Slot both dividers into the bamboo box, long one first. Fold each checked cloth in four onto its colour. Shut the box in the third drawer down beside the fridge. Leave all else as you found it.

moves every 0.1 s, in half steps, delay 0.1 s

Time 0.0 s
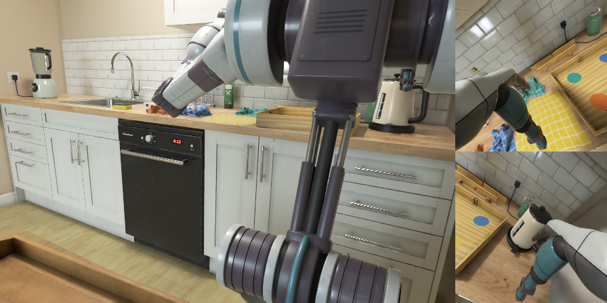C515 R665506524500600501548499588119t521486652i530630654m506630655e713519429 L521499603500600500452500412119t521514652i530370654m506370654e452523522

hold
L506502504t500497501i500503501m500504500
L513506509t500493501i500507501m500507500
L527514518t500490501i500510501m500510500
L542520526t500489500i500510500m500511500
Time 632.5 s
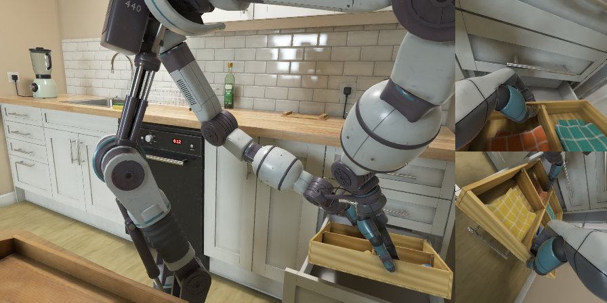C515 R603609406525577441551542575001t520548652i527569655m506570654e566472339 L632639492560569459461480410000t522452653i530431654m506431654e495552537

R503514505497502499500 L503520510e516490501
R503516505 L502518513e516490501
R501516506496500502500 L502520513t503474489m500505498e517490498
R501516506 L502522513e517490498
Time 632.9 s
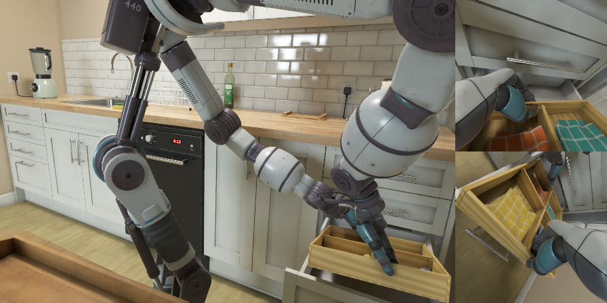C515 R604613407525576440551542575001t520548652i527569655m506570654e568475342 L633644493560569458461479410000t522452653i530431654m506431654e498551536

R503516505 L503520514499500503500e517490498
R503516505 L503520514e516490496
R503514505 L502518513e517490494
R500514504496500502500 L501518511e513494491
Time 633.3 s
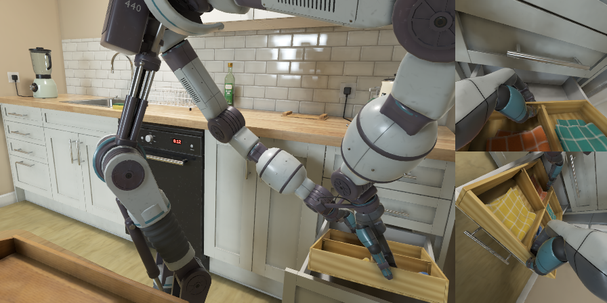C515 R605617409524576440551543575001t520548652i527569655m506570654e571477345 L634649494559569457461478411000t521452653i530431654m506431654e502548534

R500512504 L502514513e511496490
R501510502 L501514511500500500500e508498489
R500506500 L503510510e506498490
R498504501 L500508509e505498493
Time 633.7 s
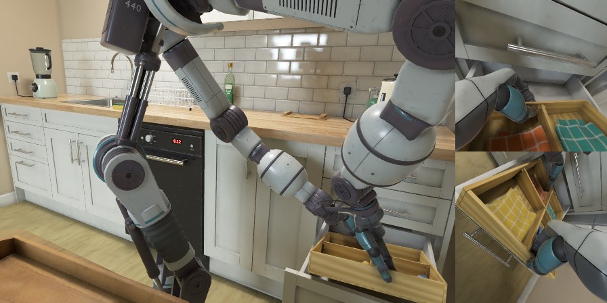C515 R605620410524576439550544574001t520548652i527569655m506570654e572480348 L634653495559568457461477411000t521452653i530431654m506431654e505547531

R498502501t503526490 L498504510e503500496
R499500498 Le503502501
L499502507
hold
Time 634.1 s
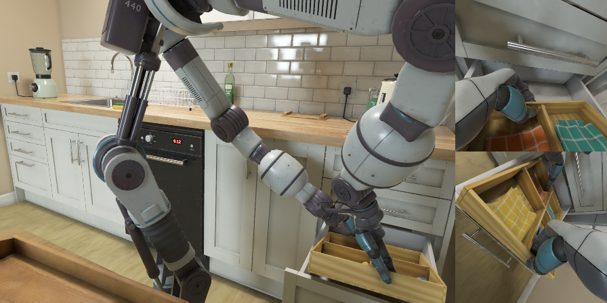C515 R606621410524576439550544574001t520548653i527569655m506570654e573480349 L634653495559569457461477411000t521452653i530431654m506431654e505547530

L499500507500498500500
hold
hold
hold
R497498499496500500500 L497502508
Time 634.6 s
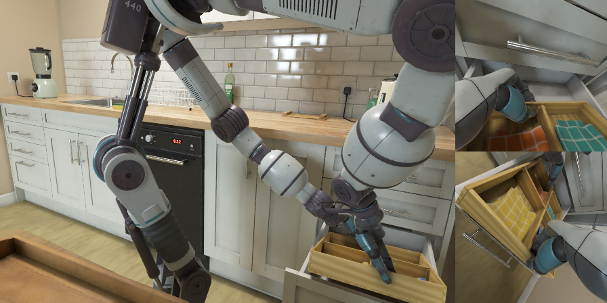C515 R606621410524576439550544574001t520548653i527569655m506570654e573480349 L634653495559569457461477411000t521452653i530431654m506431654e505547530

L497504508
R500498500 L499506507499500503500
L499506507
R500498500496502502500 L499506507
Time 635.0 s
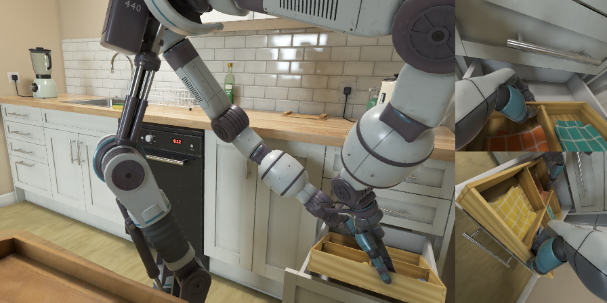C515 R606621411524575438550545574001t520548653i527569655m506570654e573481349 L634654496558569456461476411000t521452653i530431654m506431654e506547529

L499508507500498500500
R500500500 L499510507498498501500
L497512508
hold
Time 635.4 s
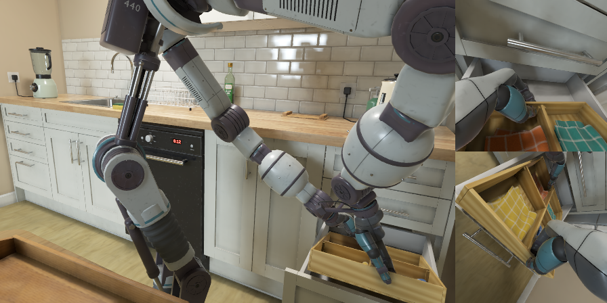C515 R606622411523575438550546573001t520548653i527569655m506570654e574481350 L634654496558568456461475411000t522452653i530432654m506431654e506546529

hold
L498512505t501487496i500508497m500502499
L500510504t499500500i500501500m500501500
L500508504t500501500i500499500m500499500
L499504503
R501496502497500499500 L500498500t500499499i500498500m500498500
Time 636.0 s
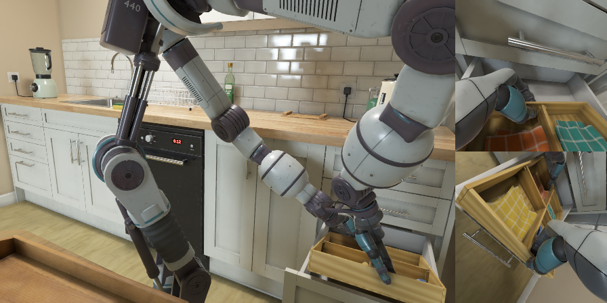C515 R606622411522575437550546573001t520548653i527569655m506570654e574481350 L634655496558568456462475411004t522455654i530431654m506431654e506546528

L497496499i500498500m500498500
Lt500503499i500495500m500495500
L498500501t500508499i500492500m500492500
Lt500508500m500494501
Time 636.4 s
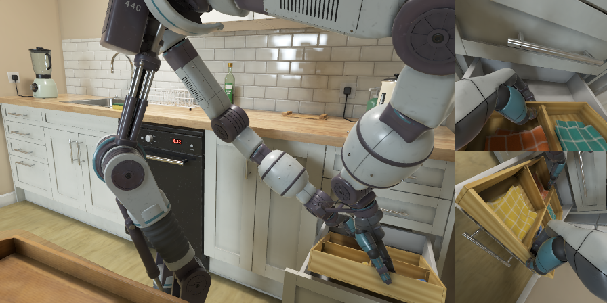C515 R606622411523574437551546573001t520548653i527568655m506569654e574481350 L634655496558569456462475411007t522456653i530429654m506428654e506547529

Lt500505501i500496501m500496501
Lt500501501
hold
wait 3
L498498501
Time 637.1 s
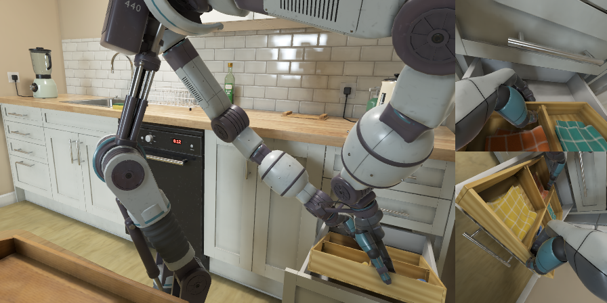C515 R606622411523574437551546573001t520548653i527568655m506569654e574481350 L634655496558569456462475411021t522463654i530422655m506421654e506546529

L495494503502500499500
L489488505505500497500
L486482507509500495500
L484480508510500493500
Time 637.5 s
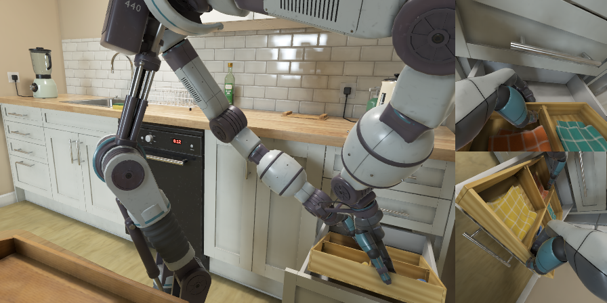C515 R606622411523574437551546573001t520548653i527568655m506569654e574481350 L633653497559569458462478410021t522463654i530422655m506421654e504547531

L485480506508502494500
L484482508509500495500
L484480508510500493500
L482480509510500493500
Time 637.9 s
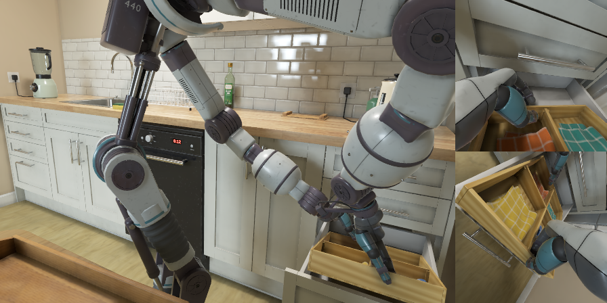C515 R606622411523574437551546573001t520548653i527568655m506569654e574481350 L630648499562570463461487409021t522463654i530422655m506421654e499550537

L482480509508500494500e484506531
L479476506509500495500
L475476499507500496500
L470470493504500495500
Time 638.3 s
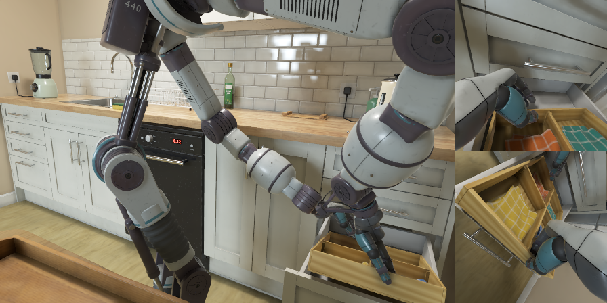C515 R606622411523574437551546573001t520548653i527568655m506569654e574481350 L625643500564570468461495408021t522463654i530422655m506421654e495551544

L465468489
Rt504526489 L462468488502500499500
L461468486504502498500
L461466484e473504527
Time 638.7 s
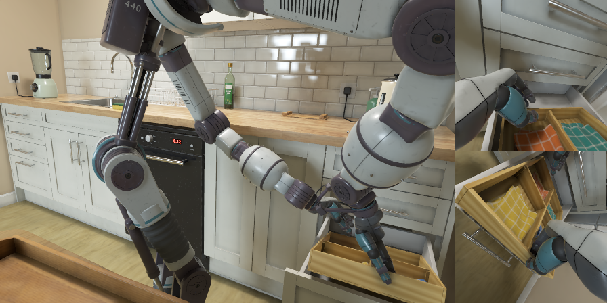C515 R606622411523574437551546573001t520548653i527568655m506569654e574481350 L618636498565570470461498408021t522463654i530422655m506421654e488553550

L459466485502500499500e475502526
L461466484501500497500e473504523
L459468485e471506522
L456462489502500499500e470504524
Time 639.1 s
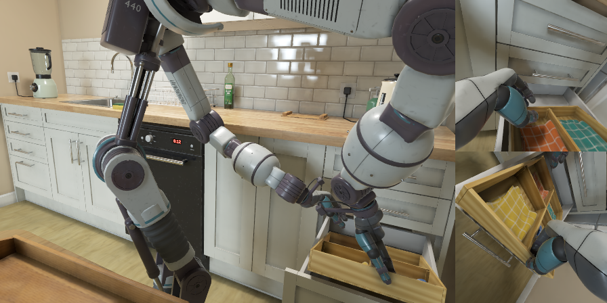C515 R606622411523574437550546573001t521547653i527568655m506569654e574481350 L608627495566569471460500408021t522463654i530422655m506421654e480555556

L454456494e469502527
L450454494e466500531
L447452498e464500534
L446450500e464498534
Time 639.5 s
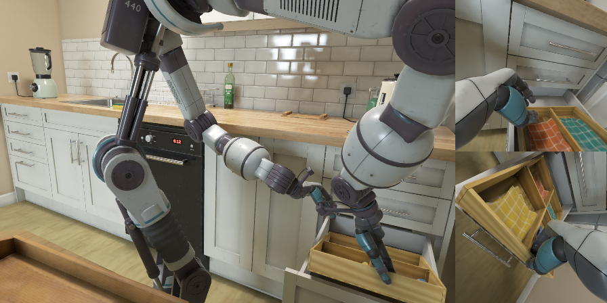C515 R606622411523574437551546573001t521547653i527568655m506569654e574481350 L598617494566569472461501408021t522463654i530422655m506421654e473555563

L446450500e464498534
L446448500e465496532
L446450500e465496529
L449450501e467496528
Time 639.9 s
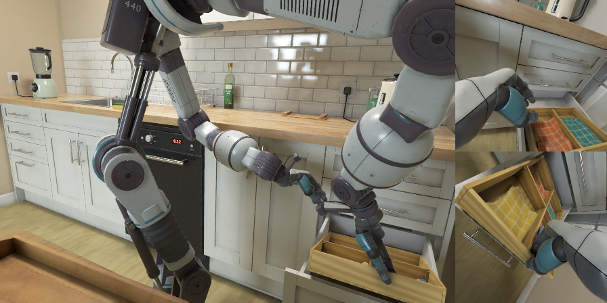C515 R606622411523574437551546573001t521547653i527568655m506569654e574481350 L587607495566569472460501408021t522463654i530422655m506421654e467554568

L452456502e470496524
L464466500
L479478499
L491490500
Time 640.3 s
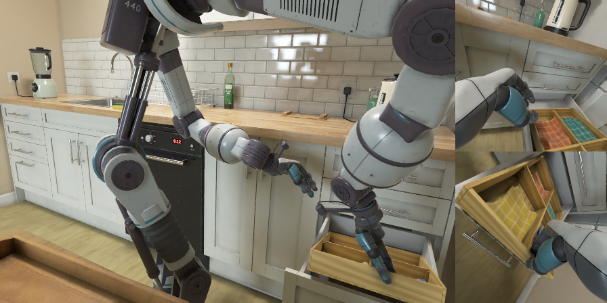C515 R606621411523574437551546573001t521547653i527568655m506569654e574481350 L578598495567569472460501408021t522463654i530422655m506421654e461553573

hold
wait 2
R501496502
R502498504
R504498507
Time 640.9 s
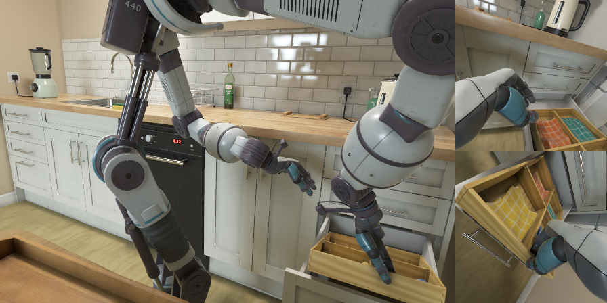C515 R606622411523574437551546573001t521547653i527568655m506569654e574481350 L578597495567569472460501408021t522463654i530422655m506421654e460553574

R505498509
R506498512500498500500
R506498515
R507498519
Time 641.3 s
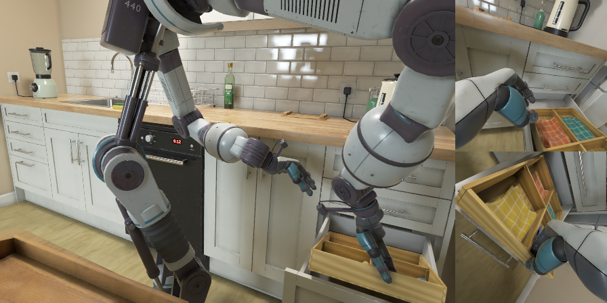C515 R607622412523574437550546573001t521547653i527567655m506568654e574481351 L578597495567569472460501408021t522463654i530422655m506421654e460553574

R508498520502500499500
R510498520
R510498520
R509498518
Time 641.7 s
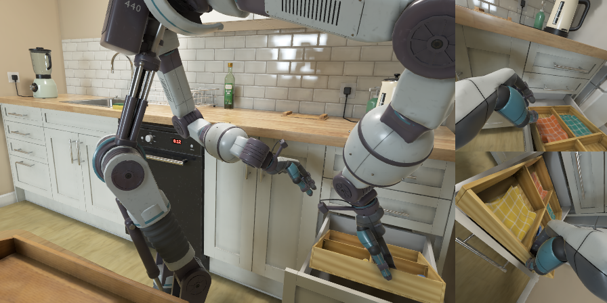C515 R609622416523575438550545574001t520547653i527567655m506568654e576483354 L578597495567569472460501408021t522463654i530422655m506421654e460553574

R509500518501500497500e509502513
R508504516e508502512
R506506517502498499500e507504510
R505508513502500499500e504506507
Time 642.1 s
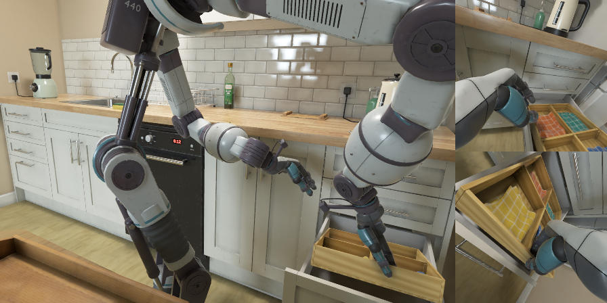C515 R611622419524575439551544574001t520547653i527567655m506569654e577483355 L578597495567569472460501408021t522463654i530422655m506421654e460553574

R506506512504500498500e504506507
R506506512504500498500
R505508513i501479490m500495497
R506506512501500497500
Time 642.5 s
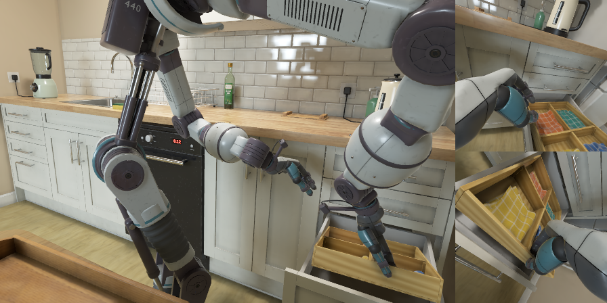C515 R612624421525577441551542575001t520547653i527567655m506568654e578485357 L577597495566569472460501408021t522463654i530422655m506421654e460554574

R505506511503500496500
R503506510i504478490
R504502507502500499500
R503500505
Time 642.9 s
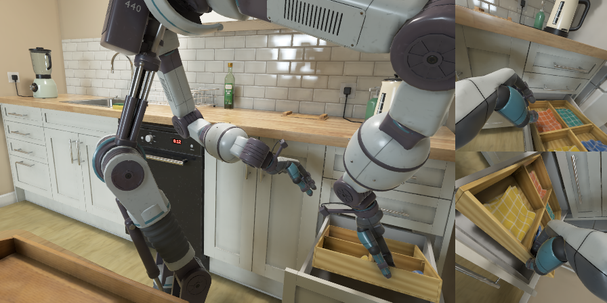C515 R613626423526577442551540576001t520546653i526567654m505568653e578487359 L578597495567569472460501408021t522463654i530422655m506421654e460553574

R502500504i501480491m500496498
hold
hold
Ri503479490
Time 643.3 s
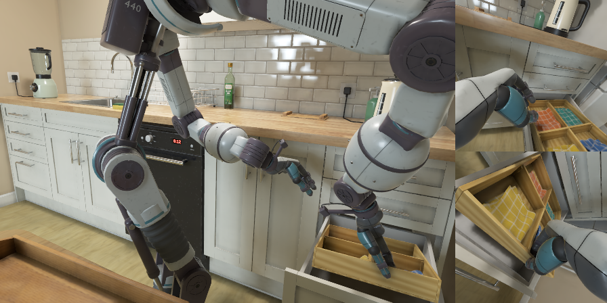C515 R613627424526578443551539576001t520546653i525567654m505568653e578487359 L578597495567569472460501408021t522463654i530422655m506421654e460553574

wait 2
R499500503
R499502503502500499500i501480491
R500502504
R501504502502502499500
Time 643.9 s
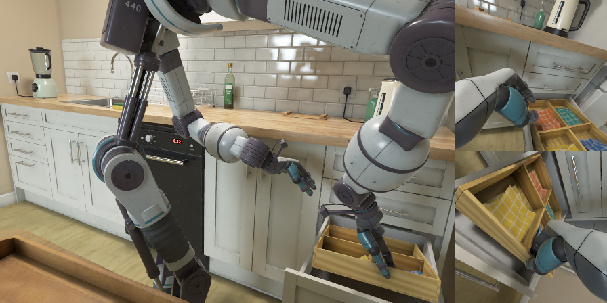C515 R613627424527578443551539577001t521546653i526567654m505568653e578487359 L578597495567569472460501408021t522463654i530422655m506421654e460553574

R500506504502502499500i504478491m501496499
R500508504
R502510508503500496500
R502512508504502495500t503528489i503479491m500496498
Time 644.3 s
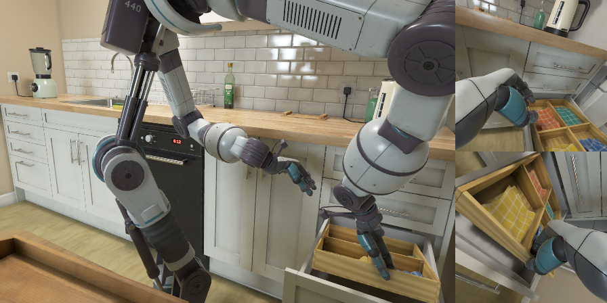C515 R614629425527578444552537577001t521546653i526567655m505568653e578489360 L578597495567569472460501408021t522463654i530422655m506421654e460553574

R501512506504502498500
R501512506504502498500t502528488i501481491
R502512508504500498500i500482492
R501512506504500498500
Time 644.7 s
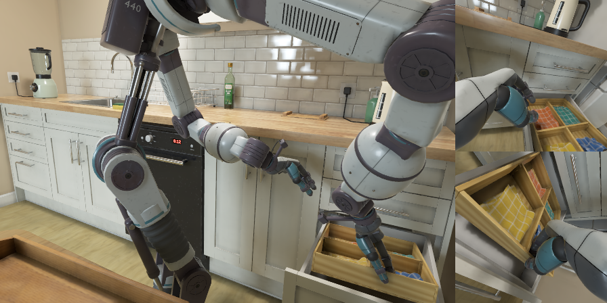C515 R614632426528580446554534577001t522546653i529566655m505568653e578491360 L578597495567569472460501408021t522463654i530422655m506421654e460553574

R501512506504502498500
R500514504504502498500
R503514505504500495500i499483493e499510507
R501514506504500495500e499510507
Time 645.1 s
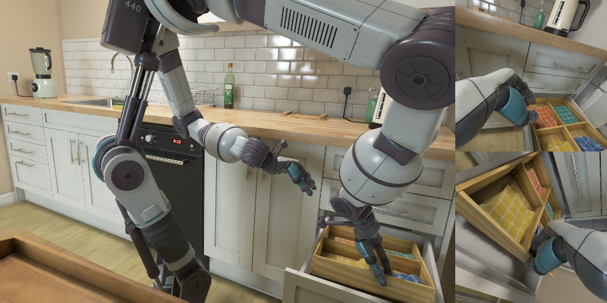C515 R614636427528581448555530578001t522546653i531566655m505569653e577494361 L578597495567569472460501408021t522463654i530422655m506421654e460553574

R498516505504500498500e497512504
R499516503504500498500t500528488i497484493e496512502
R501516502505500497500e495512503
R501516502505500497500e495512503
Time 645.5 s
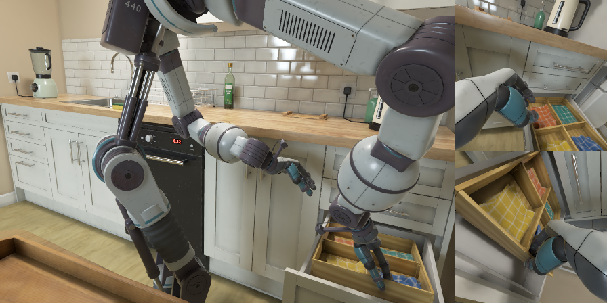C515 R615640428531582451556526579001t522546653i531567655m505569653e576497362 L578597495567569472460501408021t522463654i530422655m506421654e460553574

R498518501505500497500i499482492e495514503
R499518503505500497500
R500516504504500495500
R499518503504500495500
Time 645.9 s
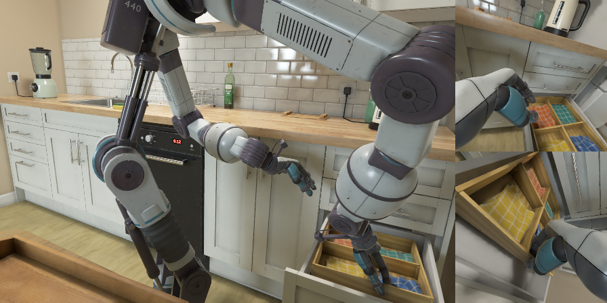C515 R615644428532583455556521580001t522546653i530566655m505569653e575500363 L578597495567569472460501408021t522463654i530422655m506421654e460553574

R501518502505500497500
R500518500505500497500
R500516500505500497500
R498514501504500498500
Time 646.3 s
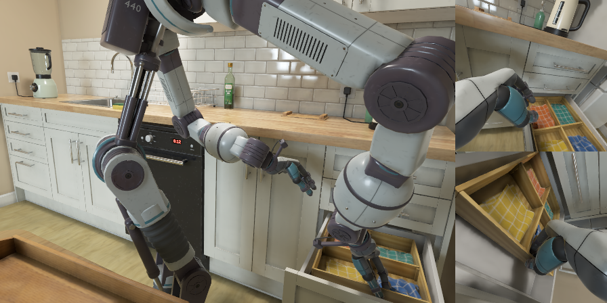C515 R615649429535584459557516581001t522546653i530567655m505569653e573504363 L578597495567569472460501408021t522463654i530422655m506421654e460553574

R498510501503500496500
R500508500
R497508499502500499500
R500504500
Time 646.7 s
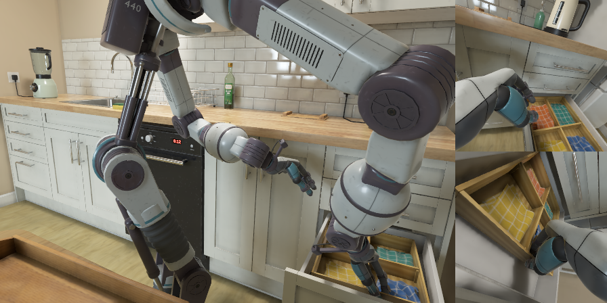C515 R615651429536584460557513581001t522546653i530567655m505569653e572506363 L578597495567569472460501408021t522463654i530422655m506421654e460553574

hold
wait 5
R501498502
hold
hold
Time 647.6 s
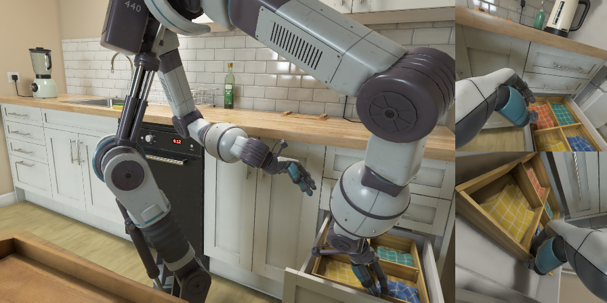C515 R615652429536585461557512581001t522546653i530567655m505569653e571507363 L578597495567569472460501408021t522463654i530422655m506421654e460553574

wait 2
R498498501
R496498502
R495498503
R493498504
R494498505
R494500505
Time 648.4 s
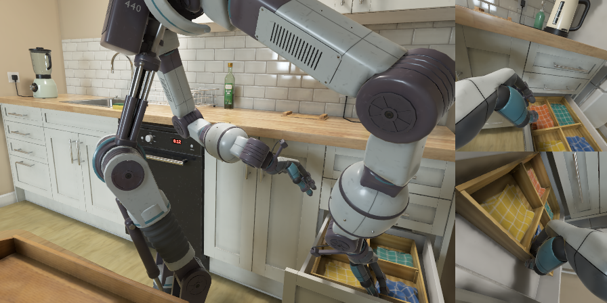C515 R615652429536585461558512581001t522546653i530567655m505569653e571507364 L578597495567569472460501408021t522463654i530422655m506421654e460553574

R493500504
R495502503
R496504502
R496506502
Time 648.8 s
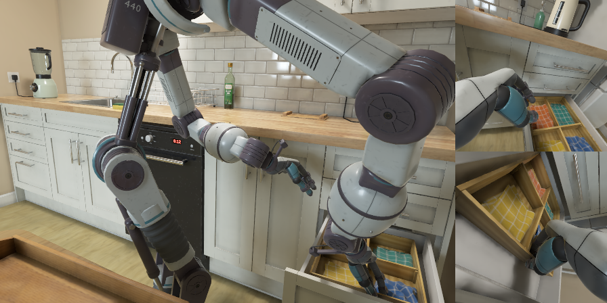C515 R614653430536585461558512581001t521546653i530566655m505569653e571508364 L578597495567569472460501408021t522463654i530422655m506421654e460553574

R496508502
hold
R498508501
R498508501
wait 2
R497508499t501515495i500491497m500498499
Rt501500500i500499500m500499500
R498506496t500499500i500501500m500501500
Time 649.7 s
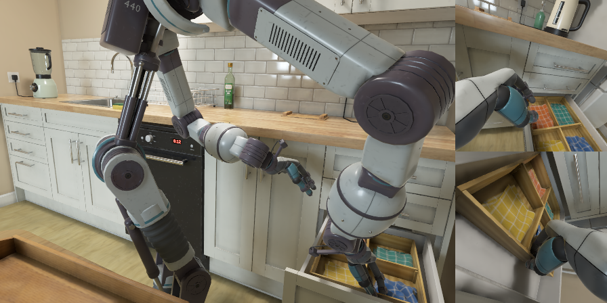C515 R614653430536585461558512581002t520546653i530567655m505569653e571508364 L577597495567569472460501408021t522463654i530422655m506421654e460553574

R498504496e504496503
R500502496t501500500i500501500m500502500e504496503
R500500496t500499500i500501500e503496501 L500500500
R498500496t500496500i500505500m500505500
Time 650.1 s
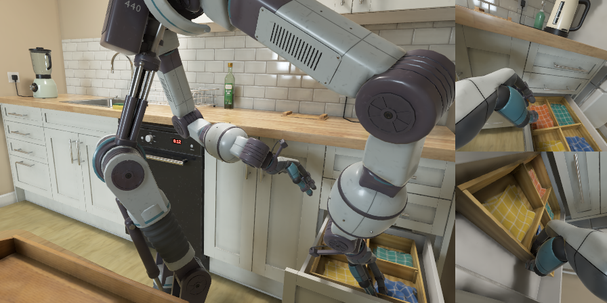C515 R614653430536585461558512581005t520544653i530569655m505571653e571508364 L578597495567569472460501408021t522463654i530422655m506421654e460553574

Rt501496500i500509500m500507501
Rt501498500i500508499m501506501
Ri500506499m501502501
Rm501498500
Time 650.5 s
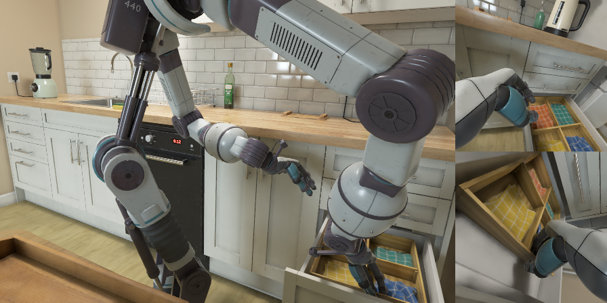C515 R614653429536585461558513581017t521540653i530578654m506578654e571507364 L577597495567569472460501408021t522463654i530422655m506421654e460553574

hold
Ri500499500
hold
Ri500498500
hold
Ri500498501
R500498500
R498494501
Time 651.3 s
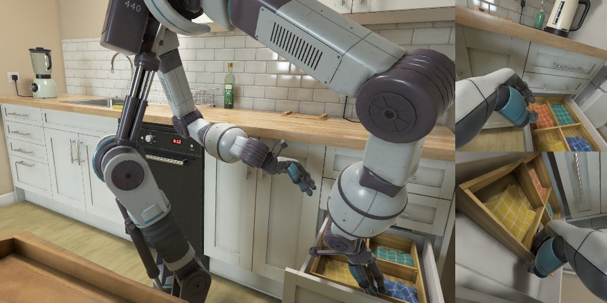C515 R614653429536585461558513581015t521541653i530576655m506575654e571507364 L577597495567569472460501408021t522463654i530422655m506421654e460553574

R496486502i500499500
R496480502
R496476502
R495476503
